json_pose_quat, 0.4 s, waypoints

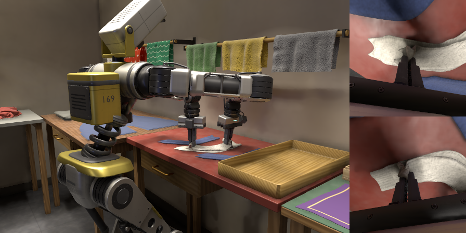R 456 -202 792, 3 17 -98, -98 20 0, 4. L 332 -103 792, 0 0 -100, 38 -93 0, 3. Base. Camera -580 -852 1130, 72 67 -18, 68 -73 -2
{"right": {"position": [0.456, -0.202, 0.792], "rotation": [0.067, -0.629, 0.773, 0.056], "gripper": 0.004}, "left": {"position": [0.332, -0.103, 0.792], "rotation": [0.001, 0.981, 0.194, 0.002], "gripper": 0.003}, "base": [0.000, 0.000, 0.000]}

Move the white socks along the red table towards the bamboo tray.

{"right": {"position": [0.461, -0.198, 0.784], "rotation": [0.067, -0.630, 0.772, 0.054], "gripper": 0.002}, "left": {"position": [0.337, -0.099, 0.784], "rotation": [0.000, 0.982, 0.189, -0.001], "gripper": 0.001}}
